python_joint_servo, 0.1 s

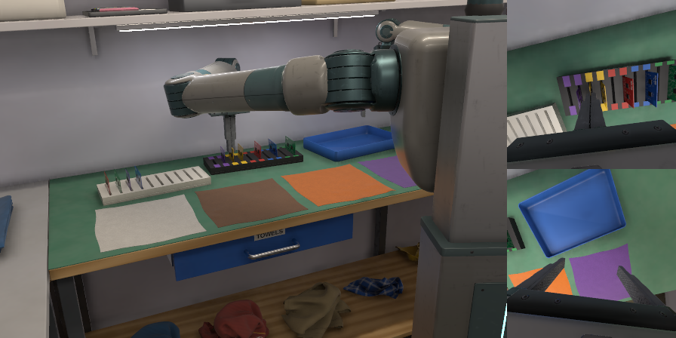R joints 91 8 -83 74 -91 97 -114, 668 29 160, 0 0 -100, 0 -100 0, 128. L joints 72 62 -70 81 81 -93 37, 624 537 63, 0 0 -100, 34 -94 0, 1. Torso joints 653. Base. Camera -877 389 534, 94 5 -34, 4 -100 -4
right.servo_j([1.585, 0.135, -1.443, 1.289, -1.595, 1.699, -1.988])
right.gripper.move(0.128)
left.servo_j([1.263, 1.087, -1.214, 1.420, 1.416, -1.628, 0.653])
left.gripper.move(0.001)
torso.move(0.653)
base.move(0.000, 0.000, 0.000)

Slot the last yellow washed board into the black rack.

left.servo_j([1.262, 1.087, -1.214, 1.422, 1.417, -1.628, 0.653])
left.gripper.move(0.020)
